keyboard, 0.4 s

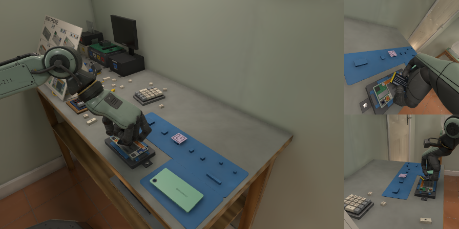R -133 416 487, -2 100 6, 96 4 -28, 19, tips 23 29 129, 23 81 131, 8 54 76, -13 51 67. Camera 461, -1 56 83, 100 2 0

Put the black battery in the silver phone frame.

> f5 i1 q22 l1 x15
